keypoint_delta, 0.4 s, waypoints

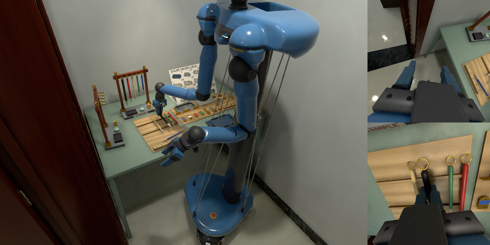R -195 974 1375, -10 99 -1, 84 9 54, 14. L -100 788 737, -66 75 9, 0 -11 99, 62. Base. Camera 1851, -1 61 79, 100 1 0

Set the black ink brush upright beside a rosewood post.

R468463478431470486399479479 L500500500499501496499500505 B500500500
